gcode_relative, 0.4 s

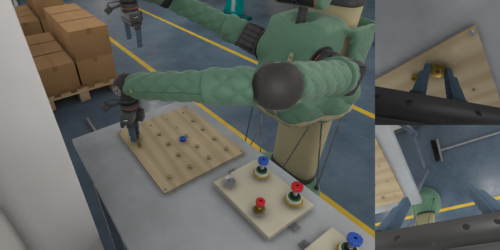R 646 -368 1090, 0 0 -100, 0 -100 0, 110. L 806 -58 850, 0 0 -100, -64 -77 0, 28. Camera 1048 765 1497, -40 -70 -59, -86 52 -3

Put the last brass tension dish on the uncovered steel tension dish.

T1 G91 G1 X-0.6 Y0.1 Z0.4
T2 G91 G1 X-18.8 Y43.8 Z50.2 A0.1 B0.0 C5.9 S23.0
